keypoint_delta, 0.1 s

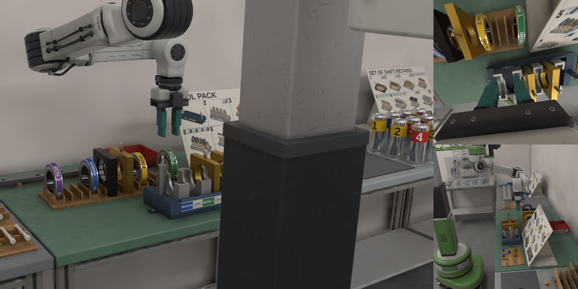R -116 391 1587, 0 100 0, 82 0 57, 34. Base. Camera 584, 1 26 97, 100 -5 0

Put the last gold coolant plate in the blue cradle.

R443498515499501500500501499 B500500500
